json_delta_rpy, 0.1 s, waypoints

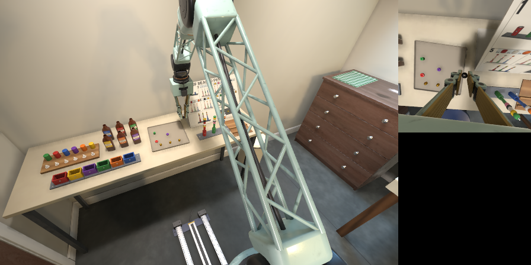R 948 -79 131, 1 1 -100, -5 -100 -1, 19. Camera 57 178 803, 69 -28 -67, -38 -92 0

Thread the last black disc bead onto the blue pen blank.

{"arm": {"position": {"x": -20.1, "y": -45.9, "z": 19.0}, "rotation": {"roll": -0.4, "pitch": 0.7, "yaw": 0.2}, "grip": 0.08}}
